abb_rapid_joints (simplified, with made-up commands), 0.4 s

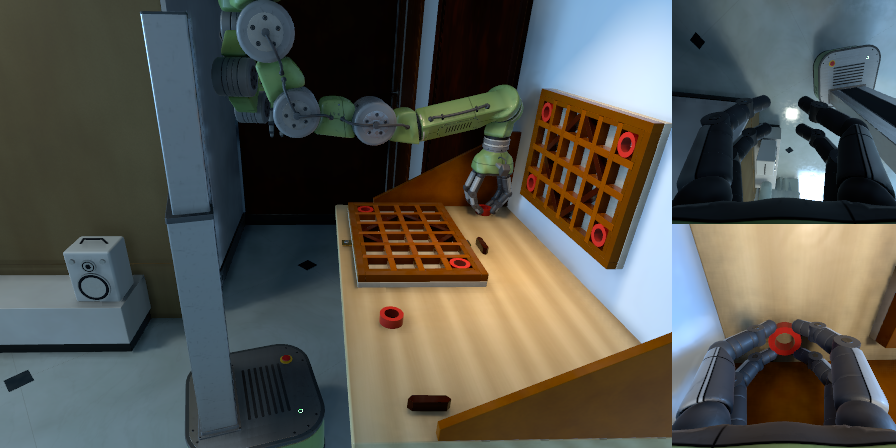R joints 10 20 51 32 134 128 -41, 605 -292 20, 0 0 -100, -97 26 0, 16, tips 19 -15 147, 18 17 147, -18 19 146, -18 -17 147. L joints 67 -45 86 76 71 -160 84, 205 480 57, 1 0 -100, -18 -98 0, 30, tips 18 23 147, 18 -23 147, -18 -23 147, -18 23 147. Torso joints 832. Base. Camera -60 -1153 445, 27 86 -43, 96 -29 1
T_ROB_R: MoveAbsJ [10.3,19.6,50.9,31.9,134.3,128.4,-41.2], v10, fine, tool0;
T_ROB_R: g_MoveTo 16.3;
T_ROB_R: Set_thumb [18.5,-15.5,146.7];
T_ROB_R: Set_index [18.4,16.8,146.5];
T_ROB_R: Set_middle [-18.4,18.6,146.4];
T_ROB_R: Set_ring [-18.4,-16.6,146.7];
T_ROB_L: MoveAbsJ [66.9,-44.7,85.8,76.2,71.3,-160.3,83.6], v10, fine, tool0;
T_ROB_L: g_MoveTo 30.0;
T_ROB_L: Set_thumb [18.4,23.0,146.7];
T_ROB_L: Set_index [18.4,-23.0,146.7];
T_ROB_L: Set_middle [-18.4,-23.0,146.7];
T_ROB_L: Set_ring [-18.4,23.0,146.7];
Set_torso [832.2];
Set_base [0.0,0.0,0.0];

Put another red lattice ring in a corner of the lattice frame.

T_ROB_R: MoveAbsJ [10.4,18.7,54.8,31.1,131.8,132.3,-43.7], v50, fine, tool0;
T_ROB_R: g_MoveTo 0.0;
T_ROB_R: Set_thumb [18.6,-5.4,143.2];
T_ROB_R: Set_index [18.4,3.7,140.8];
T_ROB_R: Set_middle [-18.4,4.5,141.9];
T_ROB_R: Set_ring [-18.4,-3.4,140.9];
T_ROB_L: MoveAbsJ [66.9,-44.7,85.9,76.2,71.3,-160.3,83.5], v10, fine, tool0;
T_ROB_L: g_MoveTo 29.8;
T_ROB_L: Set_thumb [18.4,22.7,146.9];
T_ROB_L: Set_index [18.4,-22.6,146.9];
T_ROB_L: Set_middle [-18.4,-22.6,146.9];
T_ROB_L: Set_ring [-18.4,22.6,146.9];
